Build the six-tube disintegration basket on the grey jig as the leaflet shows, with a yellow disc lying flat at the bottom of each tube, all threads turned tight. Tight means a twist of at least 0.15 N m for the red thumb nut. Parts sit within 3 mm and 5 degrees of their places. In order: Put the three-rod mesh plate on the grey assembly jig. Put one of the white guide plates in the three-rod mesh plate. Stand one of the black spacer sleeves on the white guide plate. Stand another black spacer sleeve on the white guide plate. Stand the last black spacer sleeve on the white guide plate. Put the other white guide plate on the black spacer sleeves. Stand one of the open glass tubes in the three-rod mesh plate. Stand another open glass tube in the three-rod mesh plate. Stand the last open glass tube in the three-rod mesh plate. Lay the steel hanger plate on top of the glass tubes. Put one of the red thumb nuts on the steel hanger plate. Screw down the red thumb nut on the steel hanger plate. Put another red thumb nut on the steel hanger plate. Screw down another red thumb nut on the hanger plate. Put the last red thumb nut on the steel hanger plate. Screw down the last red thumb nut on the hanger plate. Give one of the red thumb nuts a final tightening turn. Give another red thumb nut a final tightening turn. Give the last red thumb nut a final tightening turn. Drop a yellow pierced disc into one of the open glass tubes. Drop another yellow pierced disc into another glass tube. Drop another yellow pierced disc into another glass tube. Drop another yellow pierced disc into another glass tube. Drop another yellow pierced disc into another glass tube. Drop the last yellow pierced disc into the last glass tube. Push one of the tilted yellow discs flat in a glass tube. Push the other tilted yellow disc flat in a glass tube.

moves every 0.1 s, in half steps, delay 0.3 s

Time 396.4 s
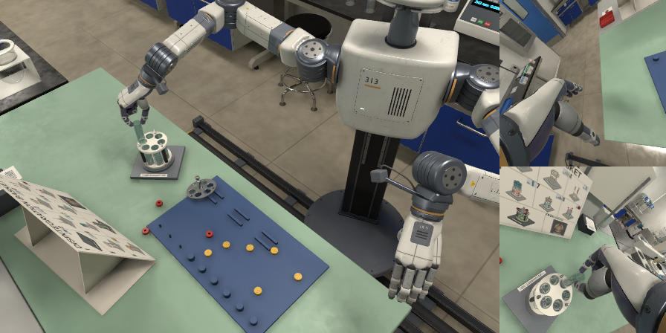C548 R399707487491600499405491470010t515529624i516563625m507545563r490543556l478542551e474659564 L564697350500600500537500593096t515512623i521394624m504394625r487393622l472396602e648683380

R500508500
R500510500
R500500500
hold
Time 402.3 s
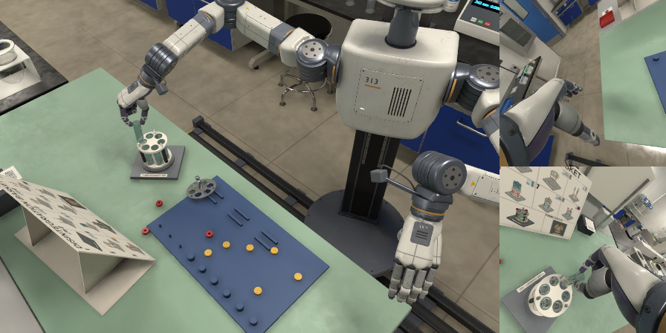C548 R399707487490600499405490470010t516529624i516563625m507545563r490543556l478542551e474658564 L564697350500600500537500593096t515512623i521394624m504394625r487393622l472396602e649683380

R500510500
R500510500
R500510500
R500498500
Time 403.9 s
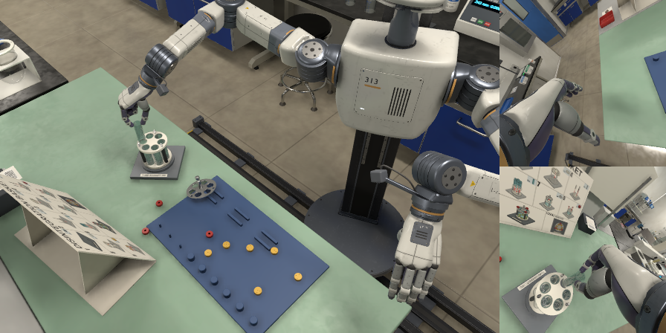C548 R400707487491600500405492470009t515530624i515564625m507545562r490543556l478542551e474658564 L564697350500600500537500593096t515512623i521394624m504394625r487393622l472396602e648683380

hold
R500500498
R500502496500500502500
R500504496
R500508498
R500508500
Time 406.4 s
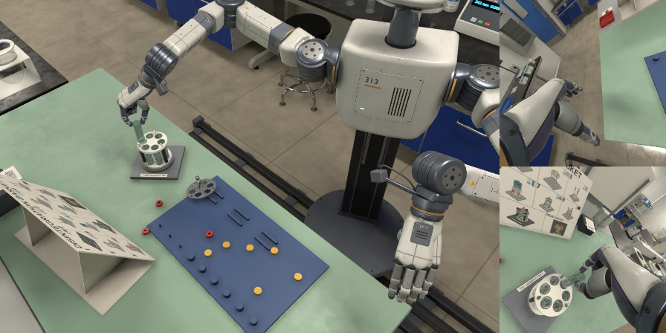C548 R399706487490600500405491470009t515530624i515564625m507545562r490543556l478542551e474658563 L564697350500600500537500593096t515512623i521394624m504394625r487393622l472396602e649683380

R500508500
R500508500
R500508500
R500508500
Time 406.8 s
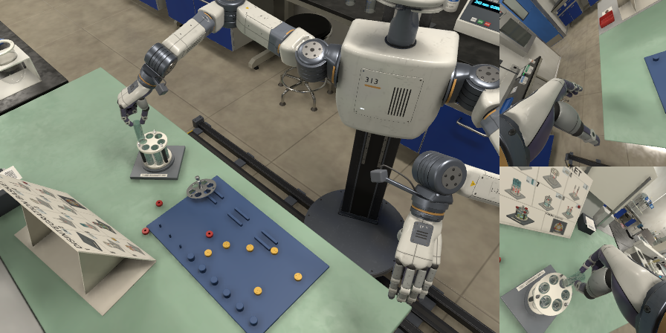C548 R399707487491600500405492470009t515530624i515564625m507545562r490543556l478542551e475658564 L564697350500600500537500593096t515512623i521394624m504394625r487393622l472396602e649683380

R500498500
hold
hold
hold
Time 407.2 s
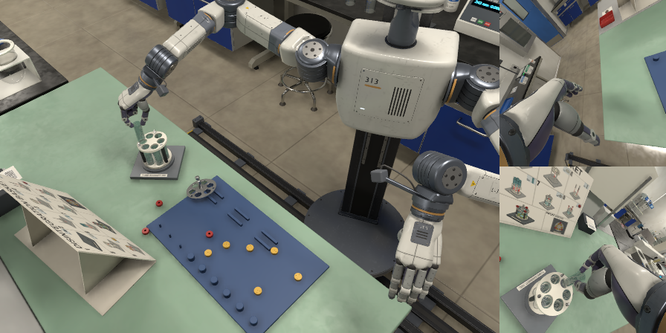C548 R399708487491600500405491470009t515530624i515564625m507545562r490543556l478542551e474658564 L564697350500600500537500593096t515512623i521394624m504394625r487393622l472396602e649683380

R500500500
hold
R500500500
R500494500
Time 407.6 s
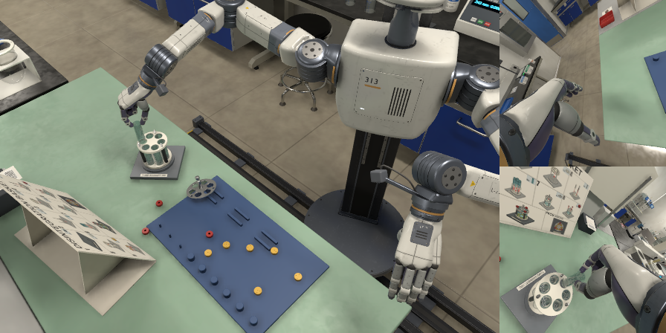C548 R399708487491600500405492470009t515530624i515564625m507545562r490543556l478542551e474658564 L564697350500600500537500593096t515512623i521394624m504394625r487393622l472396602e648683380

R500490500
hold
hold
hold
hold
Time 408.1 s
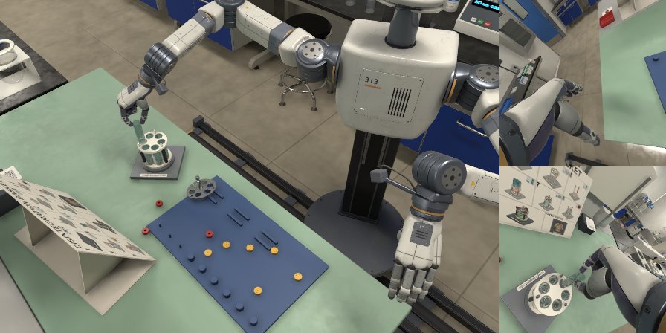C548 R399707487491600500405492470009t515530624i515564625m507545562r490543556l478542551e474658563 L564697350500600500537500593096t515512623i521394624m504394625r487393622l472396602e648683380

R502500498498500502500
R504500496t500512497i502487496
R504504496
R502508498
R502512500
R500510500
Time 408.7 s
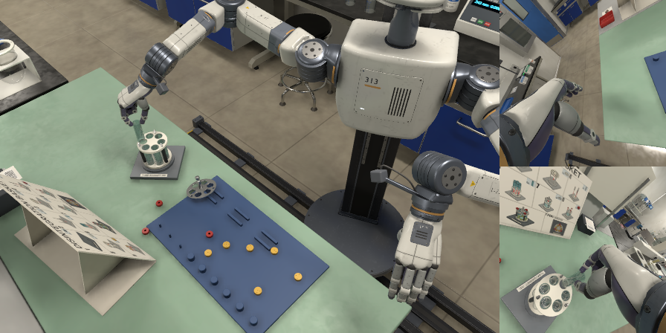C548 R399707487490600499405491470009t515530624i515564625m507545562r490543556l478542551e475658564 L564697350500600500537500593096t515512623i521394624m504394625r487393622l472396602e648683380

R500510500
R500500500
hold
hold
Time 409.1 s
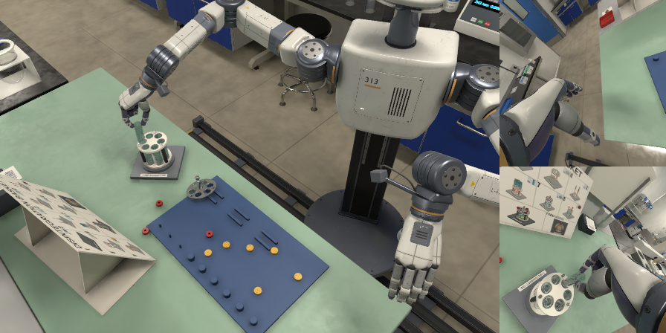C548 R400708487490600499405490470010t514530624i515563625m507545562r490543556l478542551e475658564 L564697350500600500537500593096t515512623i521394624m504394625r487393622l472396602e648683380

hold
hold
Rt503513497i502488497
hold
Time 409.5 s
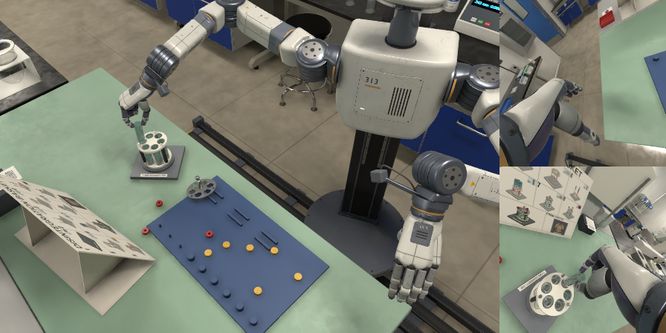C548 R400708487490600499405490470010t514529624i515563625m507545562r490543556l478542551e475658564 L564697350500600500537500593096t515512623i521394624m504394625r487393622l472396602e649683380

R500498498
R500492500
R500490500
R498490500
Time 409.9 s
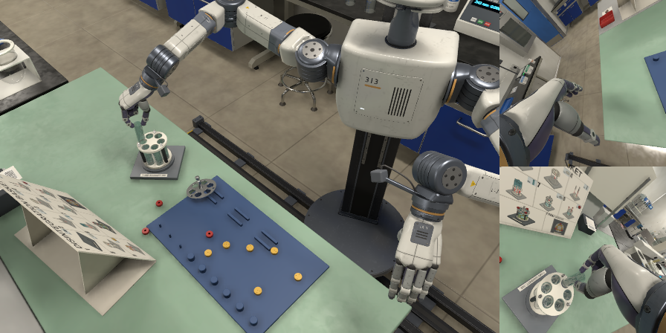C548 R400708487490600499405490470009t515530624i515564625m507545562r490543556l478542551e475657564 L564697350500600500537500593096t515512623i521394624m504394625r487393622l472396602e649683380

R500496500
hold
hold
hold
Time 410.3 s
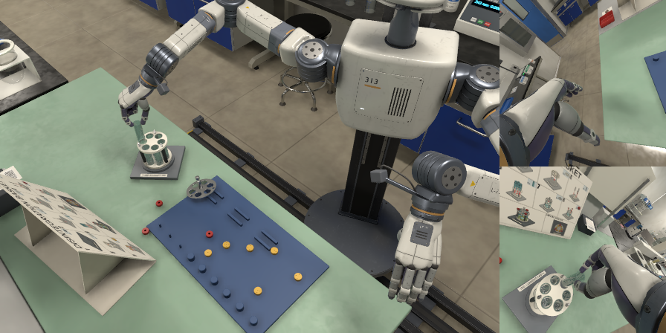C548 R400707487490600499405490470009t515530624i515564626m507545562r490543556l478542551e475657564 L564697350500600500537500593096t515512623i521394624m504394625r487393622l472396602e648683380

R498500500t500512496i502487496
R494500500502500500500
R494502500
R496504500
R500506502
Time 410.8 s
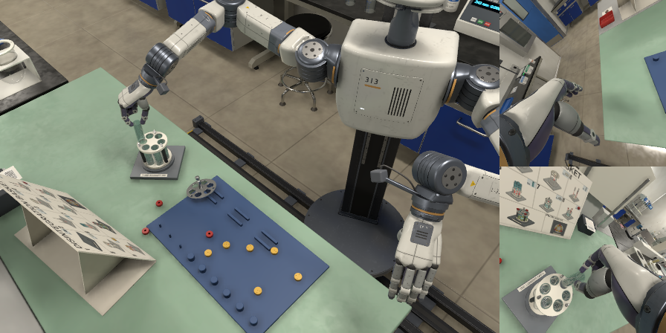C548 R399706487490600499405491470009t515530624i515564626m507545562r490543556l478542551e475657564 L564697350500600500537500593096t515512623i521394624m504394625r487393622l472396602e648683380

R500508502
R500508502
R500508500
R500500500
